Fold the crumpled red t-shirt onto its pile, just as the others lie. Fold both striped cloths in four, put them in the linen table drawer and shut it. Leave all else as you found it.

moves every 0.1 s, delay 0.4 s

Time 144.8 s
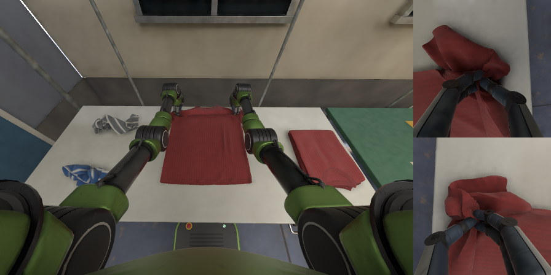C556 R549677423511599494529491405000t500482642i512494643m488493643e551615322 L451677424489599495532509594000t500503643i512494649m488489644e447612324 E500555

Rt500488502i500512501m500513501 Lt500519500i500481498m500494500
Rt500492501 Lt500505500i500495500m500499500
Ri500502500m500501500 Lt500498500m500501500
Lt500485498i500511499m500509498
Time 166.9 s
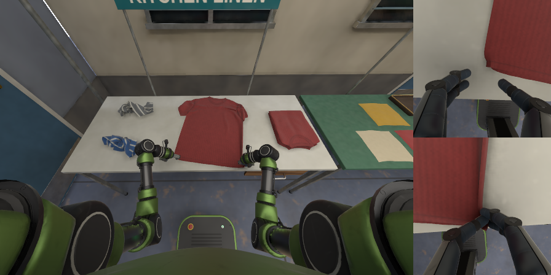C556 R558708340499598520600500502000t500503643i512505648m488517644e555660246 L442701349502597526600499496054t500539642i512469649m488466649e442659252 E500555

R499500467 L502467511507508499500t500499501
R499500469 L502470510506507499500
R499500473 L502473510506506500500t500499500m500501499
R499500478 L501480507504505500500t500499500
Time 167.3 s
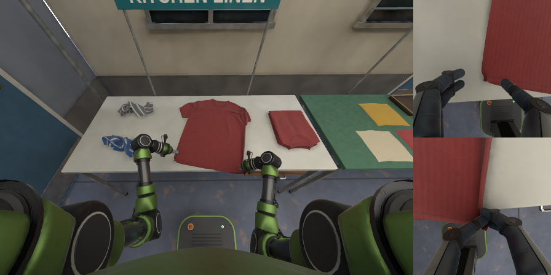C556 R558708330499598519600500502000t500503643i512505648m488517644e553659237 L443690353505594533599499487063t500541644i512461648m488461648e441659255 E500555

R499500484499500500500 L501485505503504500500
Li500501500
R500500495 Li500501499
L500498500
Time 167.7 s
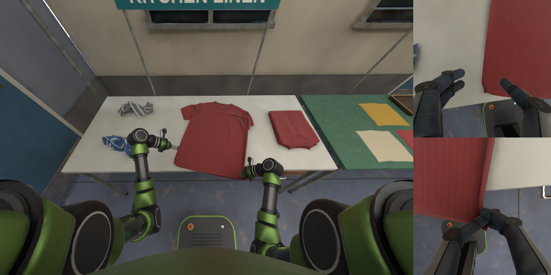C556 R558708321499598518600500501000t500503643i512505648m488517644e550658229 L444681357509592539598499479062t500540645i512461647m488461647e440658260 E500555

hold
hold
hold
hold
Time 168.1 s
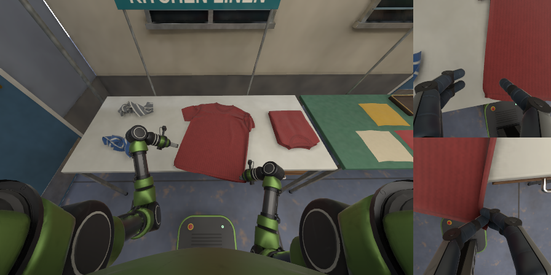C556 R557708317499599517600500501000t500503643i512505648m488517644e549658226 L444677358510591541597500475061t500540645i512462647m488462647e440658262 E500555

hold
Rt500506497i500487494m500499500
Rt500487502i500505498m500508501
Rt500468503i500524499m500518502
Rt500464502i500530499m500520502
Rt500470501i500527500
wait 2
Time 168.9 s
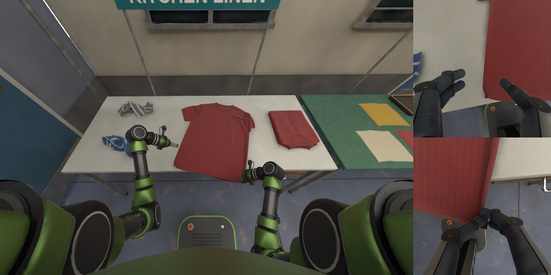C556 R557708317499599517600500501000t500497644i512506647m488520645e549658225 L444677359510591541597500475061t500540645i512462646m488462647e440658262 E500555

hold
hold
hold
Ri500501500
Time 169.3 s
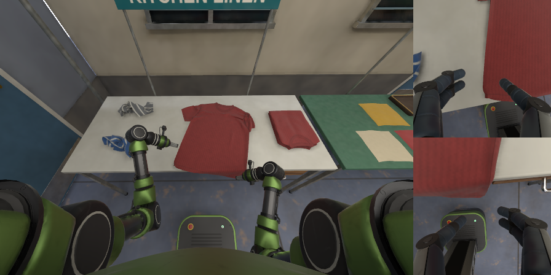C556 R557708317499599517600500501057t500462646i512536647m488537647e549658225 L444677359510591541597500475061t500540645i512462646m488462647e440658262 E500555

R500499499
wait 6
R502497500501500500500
R504493502502501500500
R509486505504502499500
R514477509506504499500
R521467514508506499500
R527459518510508499500
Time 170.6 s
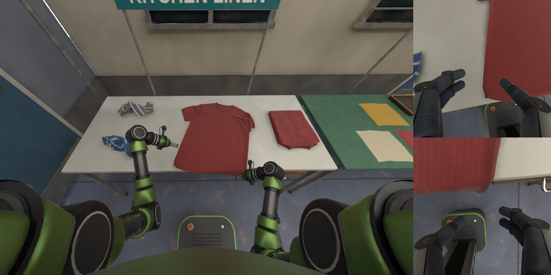C556 R558708317499599517600500501060t500461646i512538647m488538646e549658225 L444677359510591541597500475061t500540645i512462646m488462647e440658262 E500555

R531453520511509499500
R533449521512509498500
R535448522513510498500
R535447523513510498500
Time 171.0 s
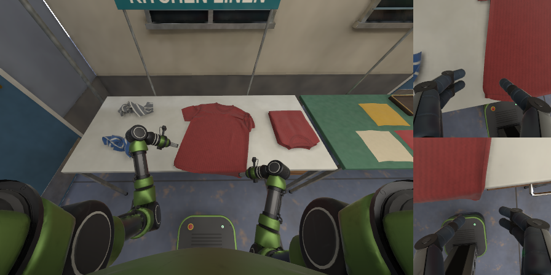C556 R562701320501597524600500497060t500461646i512538647m488538646e548658226 L444677359510591541597500475061t500540645i512462646m488462647e440658262 E500555

R534449522513509498500
R530454519511508498500
R525462516509507499500
R519471512507505499500
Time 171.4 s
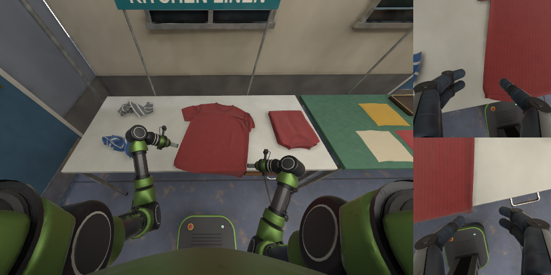C556 R573685327505593536599499487060t500461646i512538647m488538646e548659232 L444677359510591541597500475061t500540645i512462646m488462647e440658262 E500555

R512481507505504499500
hold
hold
R501498500
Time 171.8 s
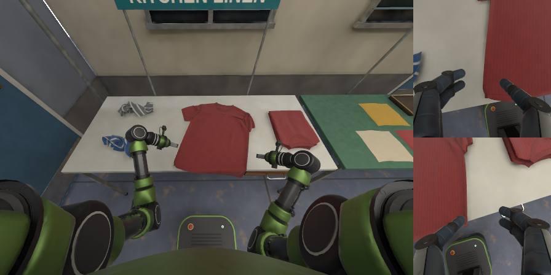C556 R582671334510588546598500478060t500461646i512538647m488538646e552659239 L444677359510591541597500475061t500540645i512462646m488462647e440658262 E500555

hold
hold
hold
hold
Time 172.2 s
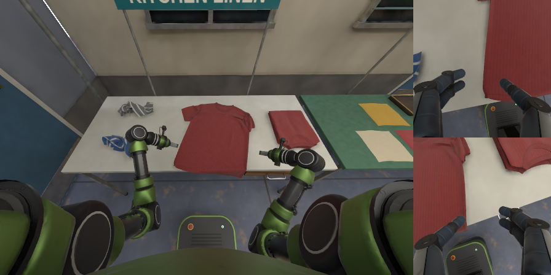C556 R584667336512587548597500475060t500461646i512538647m488538646e553660241 L444677359510591541597500475061t500540645i512462646m488462647e440658262 E500555

hold
B505497504
B514492512
B524487521
B533482529
R502502503 B542478536
B549474542
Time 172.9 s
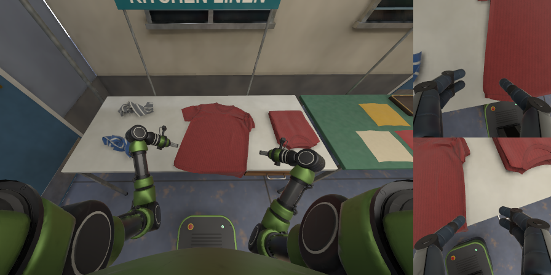C555 R585667336513587548597500475060t500461646i512538647m488538646e553660242 L444677359510591541597500475061t500540645i512462646m488462647e440658262 E500555

B554472547
B557470550
B559470552
B560469552
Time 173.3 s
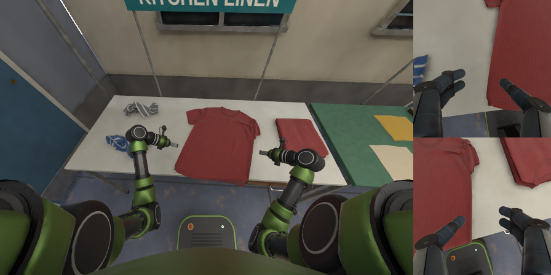C555 R585667336513587548597500475060t500461646i512538647m488538646e553660242 L444677359511591541597500475061t500540645i512462646m488462647e440658263 E500555

B559470550
B555472548
B550474544
B543477538
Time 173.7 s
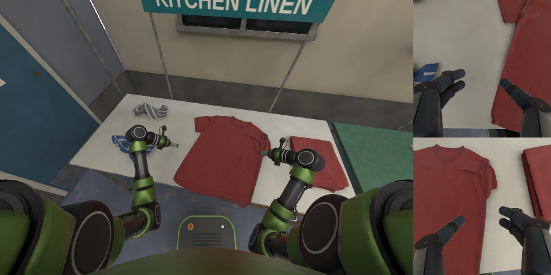C555 R584667336512587548597500475060t500461646i512538647m488538646e553660241 L444677359510591541597500475061t500540645i512462646m488462647e439658262 E500555

B535481530
B526486523
B516491515
B507496506
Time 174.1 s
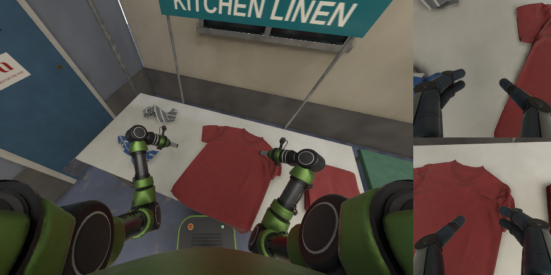C556 R584667335512587548597500475060t500461646i512538647m488538646e552660240 L444677358510591541597500475061t500540645i512462646m488462647e439658261 E500555

hold
hold
hold
hold
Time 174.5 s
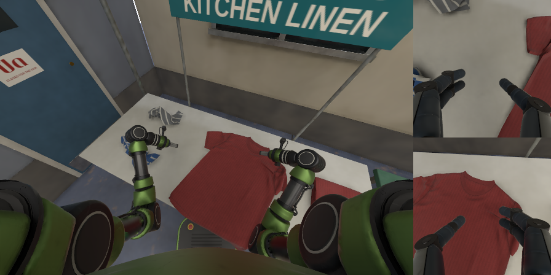C556 R584667335512587548597500475060t500461646i512538647m488538646e552659239 L444677357510591541597500475061t500540645i512462646m488462647e439658260 E500555

hold
hold
hold
hold
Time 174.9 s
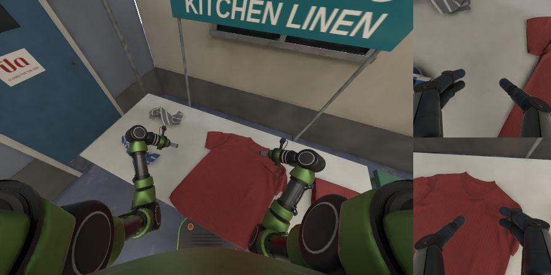C555 R585667336512587548597500475060t500461646i512538647m488538646e553660241 L444677359510591541597500475061t500540645i512462646m488462647e440658262 E500555

L500500499
R500505499e501505501 L500505499e500505501
R500513500e501513501 L500513500e500513501
R500522500e500521500 L500521499e500521501
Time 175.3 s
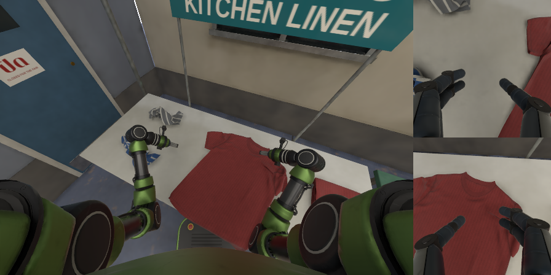C556 R584667336512587548597500475060t500461646i512538647m488538646e553660241 L444677358510591541597500475061t500540645i512462646m488462647e439658262 E500555

R500525499e500526500 L500525499e500526501
R500524499e501526501 L500524499e500526501
R500516499e501519501 L500516499e500519501
hold
